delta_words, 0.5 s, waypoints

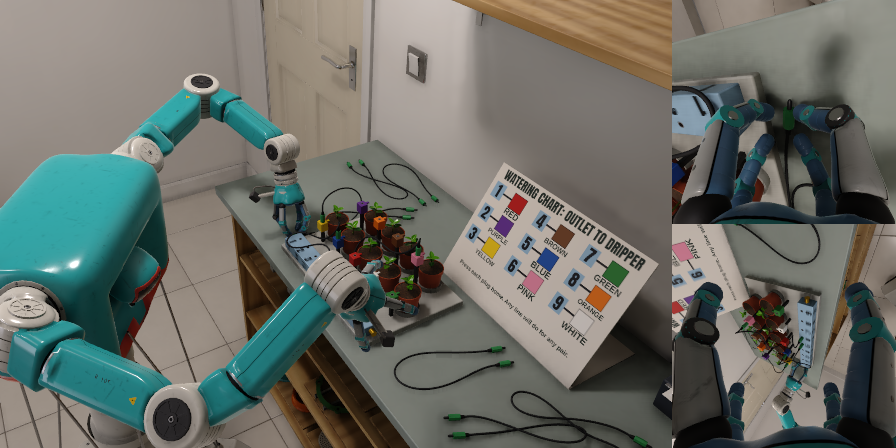R 60 754 797, 29 76 58, -94 12 31, 126, tips 0 -73 123, 72 0 123, 0 72 123, -72 0 123. L -114 975 1314, 11 95 -30, -90 22 38, 30, tips 0 21 123, 21 0 123, 0 -23 123, -22 0 123. Base. Camera 1003, 0 59 81, 100 0 0

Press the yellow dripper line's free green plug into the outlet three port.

R right 0t500500500i500500500m500500500r500500500 L left 2 down 13 close 2t500500500i499500500m500502500r502500500 B500500500
